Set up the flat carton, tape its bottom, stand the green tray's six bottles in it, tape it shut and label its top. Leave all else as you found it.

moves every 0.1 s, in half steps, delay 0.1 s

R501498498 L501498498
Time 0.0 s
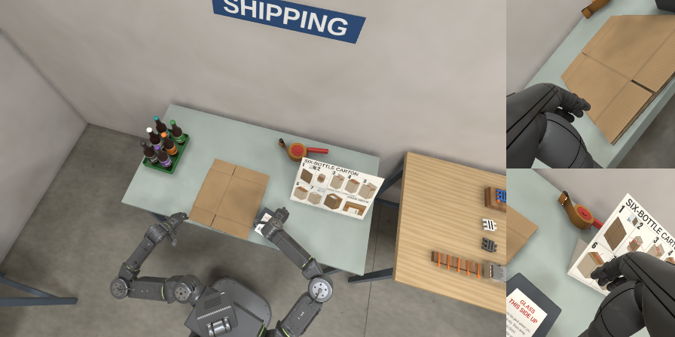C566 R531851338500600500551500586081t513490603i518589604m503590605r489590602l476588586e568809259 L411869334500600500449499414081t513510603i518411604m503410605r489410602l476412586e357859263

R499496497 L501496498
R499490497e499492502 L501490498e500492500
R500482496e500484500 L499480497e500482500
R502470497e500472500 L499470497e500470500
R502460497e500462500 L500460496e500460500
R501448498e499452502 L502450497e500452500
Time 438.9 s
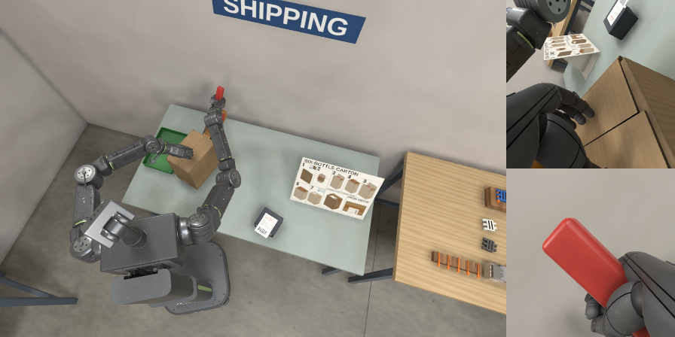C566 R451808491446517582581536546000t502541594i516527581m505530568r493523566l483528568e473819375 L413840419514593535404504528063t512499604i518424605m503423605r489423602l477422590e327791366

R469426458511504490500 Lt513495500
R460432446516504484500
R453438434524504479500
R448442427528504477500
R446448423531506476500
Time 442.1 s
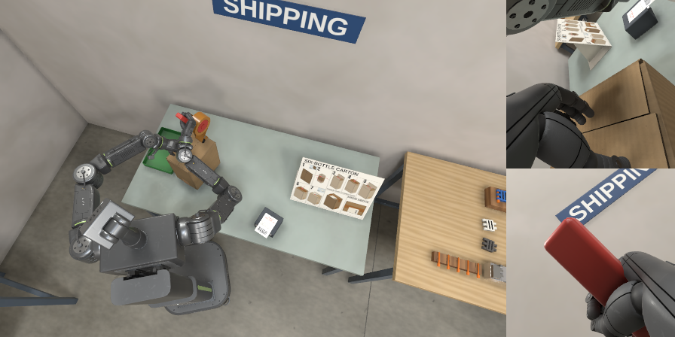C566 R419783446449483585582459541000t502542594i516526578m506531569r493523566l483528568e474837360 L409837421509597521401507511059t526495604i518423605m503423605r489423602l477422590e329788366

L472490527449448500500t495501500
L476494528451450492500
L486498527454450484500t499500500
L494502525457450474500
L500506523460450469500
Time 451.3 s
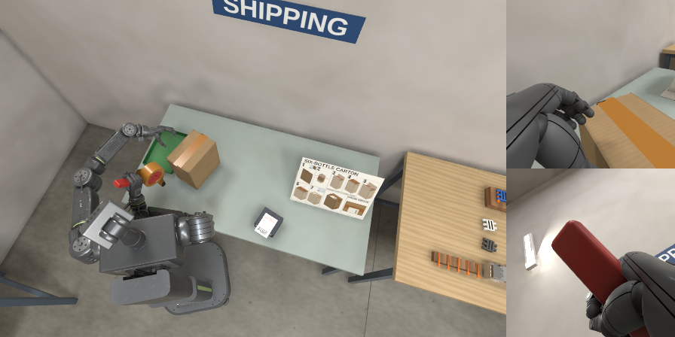C566 R365785371441467574565426518000t504542595i516527578m506531569r493522566l484524565e440856334 L396827434555577469435517426063t509498604i518423605m503423605r489422602l477422590e324794365

hold
hold
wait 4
R503500499 L502500497
R504502500 L504500498e504492500
Le507492504
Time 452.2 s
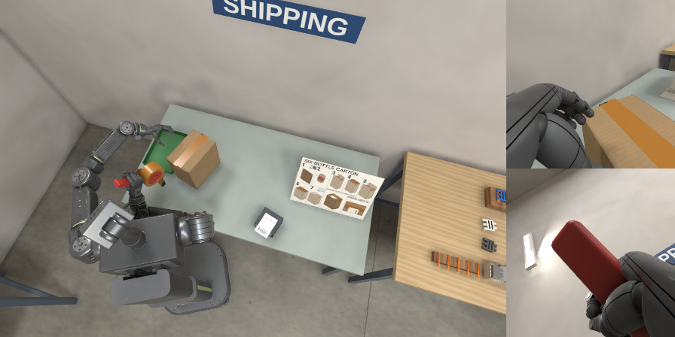C566 R365785371441467574565426518000t504542595i516527578m506531569r493522566l484524565e440855334 L394825434555577469435517426062t512498605i518423605m503423605r489422602l477422590e323793364

L504500498
hold
hold
L502498497
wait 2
B497495504
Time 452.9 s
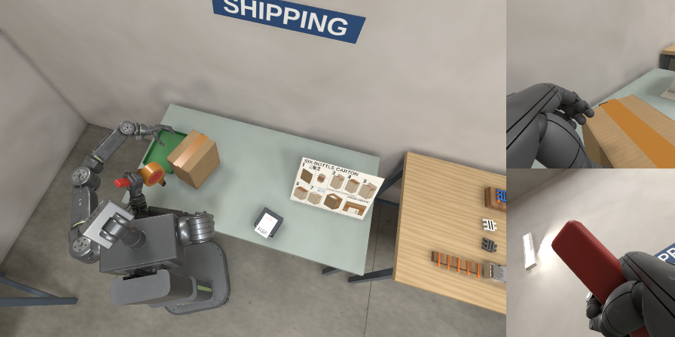C566 R366785372441467574565426518000t504542595i516527578m506531569r493522566l484524565e441856335 L395825434555577469435517426062t512498605i518423605m503423605r489422602l477422590e323792365

B493485510
B488474518
B484464524
B479455531
B476447536
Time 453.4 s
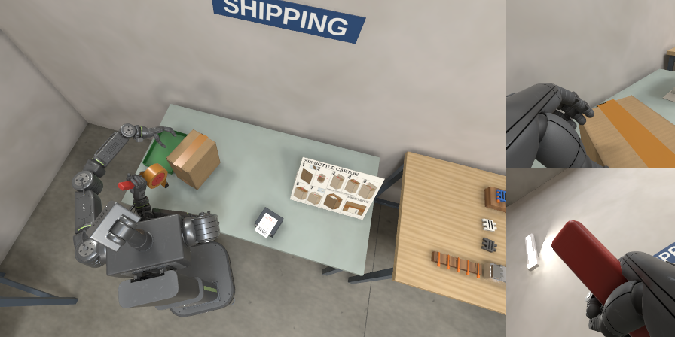C566 R369785368439467572564426521000t504542595i516527578m506531569r493522566l484524566e449856334 L396825432557577471437517424062t512498605i518423605m503423605r489422602l477422590e330792359

B474442540
B473438542
B472437543
B472437543
B473440542
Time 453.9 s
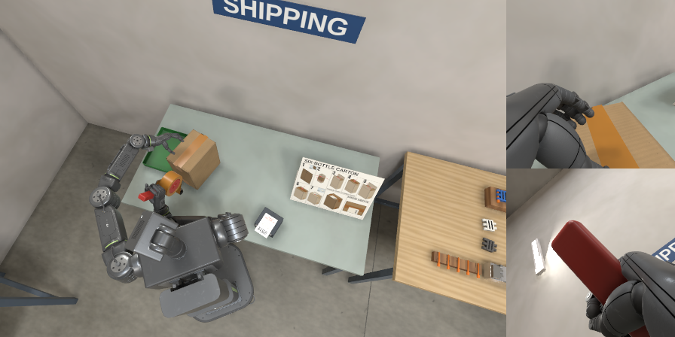C566 R392785355429467562560426530000t504542595i516527578m506531569r493522566l484524566e473856333 L409825423560577480449517415062t512498605i518423605m503423605r489422602l477422590e352792341

B475444539
B478451534
B481459528
B485468521
B490478514
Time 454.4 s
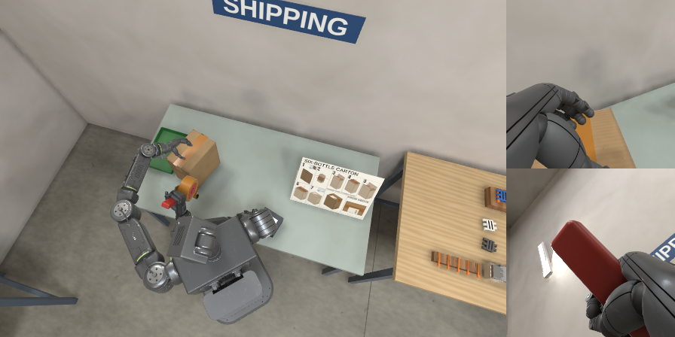C566 R413785348421467552556426538000t504542595i516527578m506531569r493522566l484524566e495856336 L421825416562578488461517410062t512498605i518423605m503423605r489422602l477422590e374792328

B495490507
B506510493
B511518487
hold
hold
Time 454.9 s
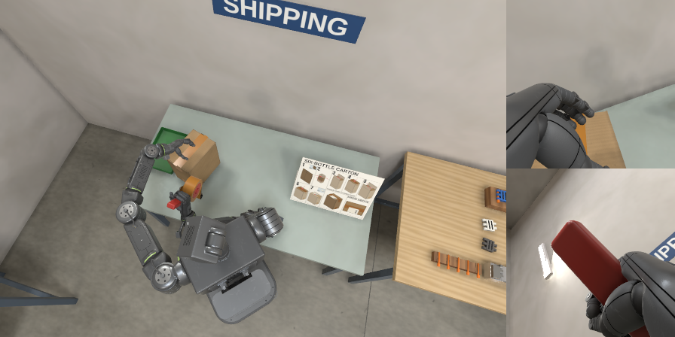C566 R416785347421466551556427538000t504542595i516527578m506531569r493522566l484524566e496855336 L423825416562578489462517409062t512498605i518423605m503423605r489422602l477422590e376792328

hold
hold
hold
hold
hold
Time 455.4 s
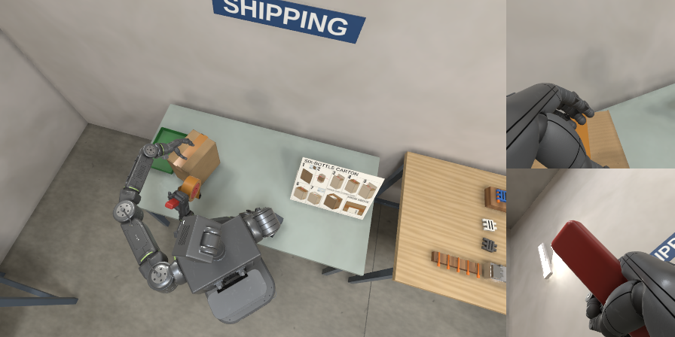C566 R415785347421466551556426538000t504542595i516527578m506531569r493522566l484524566e496856336 L422825416562578488461517410062t512498605i518423605m503423605r489422602l477422590e375792328

hold
hold
hold
hold
hold
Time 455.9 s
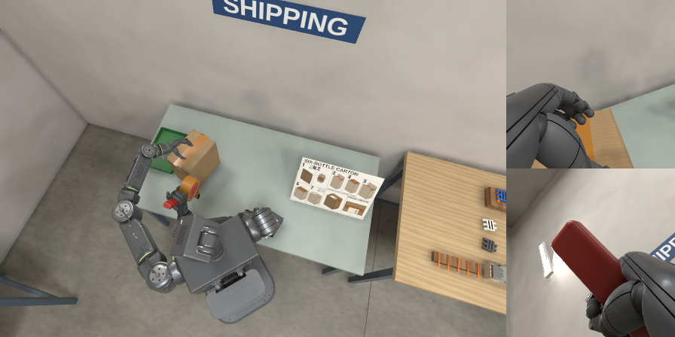C566 R413785348421467551556426538000t504542595i516527578m506531569r493522566l484524566e496856336 L421825416562577488461517409062t512498605i518423605m503423605r489422602l477422590e375792328

hold
hold
hold
hold
hold
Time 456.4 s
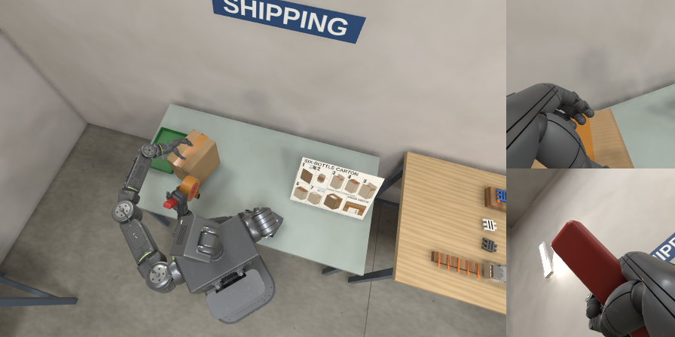C566 R413785348421467551556426538000t504542595i516527578m506531569r493522566l484524566e496856336 L421825416562577488461517409062t512498605i518423605m503423605r489422602l477422590e375792328

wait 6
R501510503504500489500
R499522506511500478500
R501544514517498461500
R502560520522496448500
R508572526525496438500
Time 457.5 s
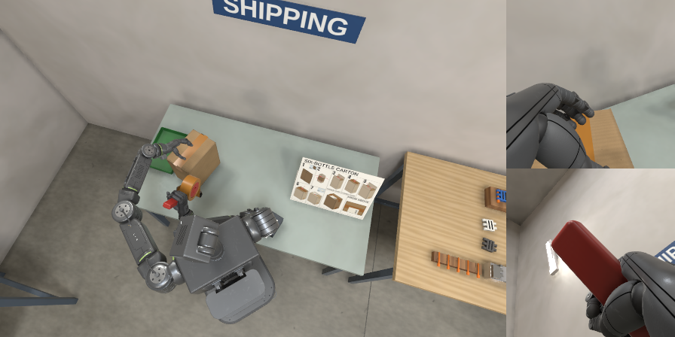C566 R412788349418472550549421535000t504542595i516527578m506531569r493522566l484524566e500856338 L420825416562577488461517409062t512498605i518423605m503423605r489422602l477422590e375792328

R513580529528496435500
R519582530529496433500
R524584533529494433500
R532586536528494430500
R540588538528494430500e613450556
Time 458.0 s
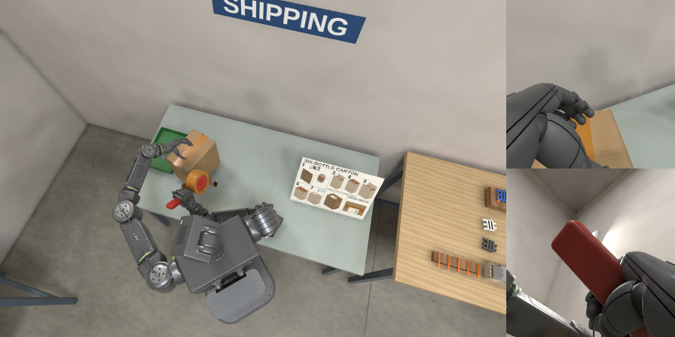C566 R414803354411496546517404523000t504542595i516527578m506531569r493522566l484524566e519854346 L421825417562577488461517409062t512498605i518423605m503423605r489422602l477422590e375792328

R549590539528492430500e613436561
R554592542528492430500e611424564
R563594547527490432500e611410564
R571594549525490431500e606398561
R580596553523488430500e603386557
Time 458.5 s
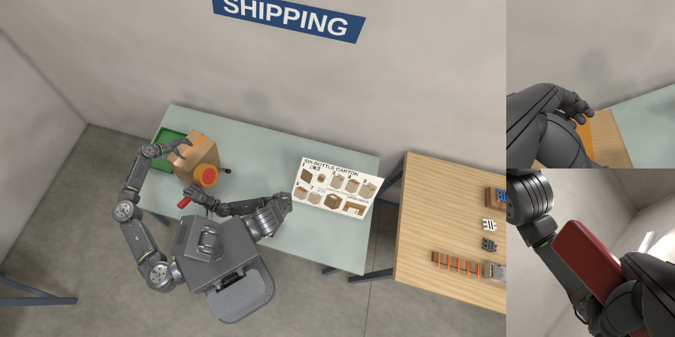C566 R422823362415529543469405504000t504542595i516527578m506531569r493522566l484524566e540843357 L421825417562577488461517409062t512498605i518423605m503423605r489422602l477422590e375792328

R587598557522486429500e596378551
R597600560519484430500e589372542
R605600563514482429500e581370532
R613600568509480431500e570372523
R621598570504478432500e555378517
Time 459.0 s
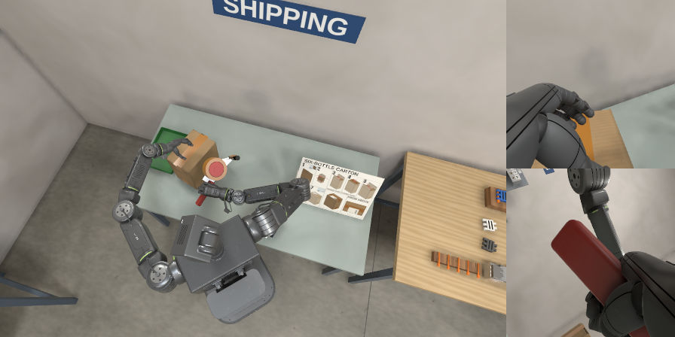C566 R439843373430558542432428487000t504542595i516527578m506531569r493522566l484525566e559821365 L421825417562577488461517409062t512498605i518423605m503423605r489422602l477422590e375792328

R624594573499478436500e542386516
R624590573494478440500
R627584572487478443500
R630582576481478446500e504422521
R636582580473478449500e497450517
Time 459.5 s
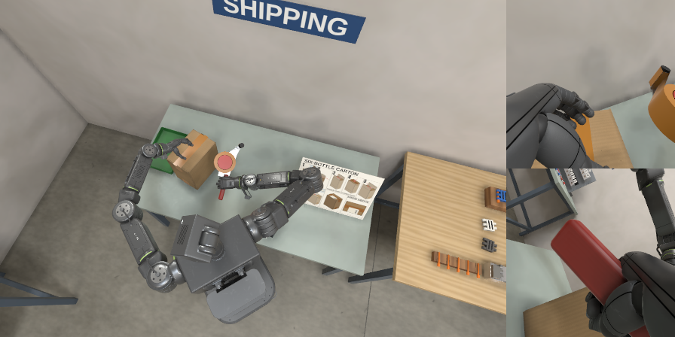C566 R461862386453583531412460475000t504542595i516527578m506531569r493522566l484525566e567801369 L421825417562577488461517409062t512498605i518423605m503423605r489422602l477422590e375792328

R638584581463480450500e483482520
R634582583453480453500e467500532
R625574582448482459500e448518543
R611562579444484469500e432532550
R593550570447488475500e418544555
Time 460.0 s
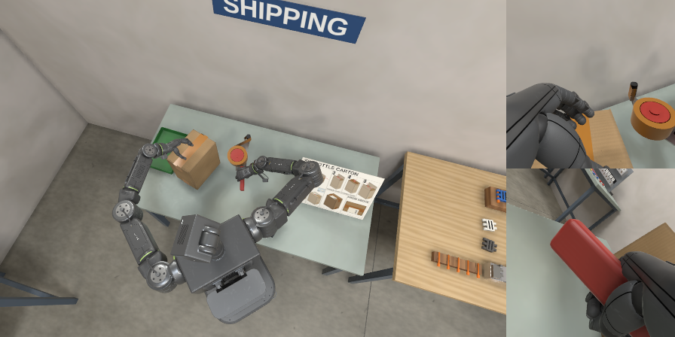C566 R485877400475597507407478470000t504542595i516527578m506531569r493522566l484525566e564796373 L421825417562578488461517409062t512498605i518423605m503423605r489422602l477422590e375792328

R569534556455490482500
R546522540467494489500
R524510522481496493500
hold
R502500501
